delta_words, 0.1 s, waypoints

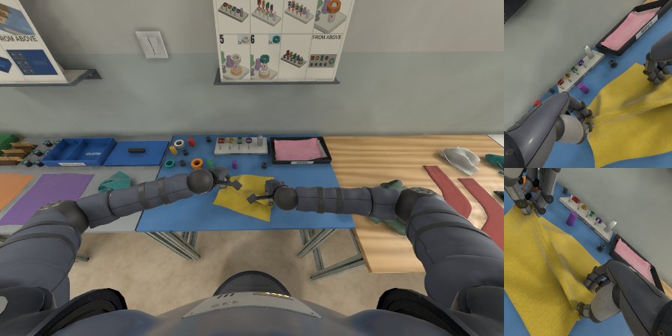R 73 642 344, -3 100 2, -9 -2 100, 33, tips 15 22 125, 21 70 125, 4 70 125, -12 69 122, -28 71 110. L -111 593 369, 2 100 1, -16 2 -99, 0, tips 15 -49 121, 23 -58 126, 4 -58 124, -12 -52 122, -28 -55 109. Base. Head 0 52. Camera 658, 0 79 62, 100 0 0

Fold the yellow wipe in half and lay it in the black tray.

R down 3 away 1 tipaway 0 close 11t501511498i500495500m500498500r500496500l500495500 L down 1 away 1 tipaway 0t503481490i497518493m500506497r500500500l500500500 B499500500 E504500
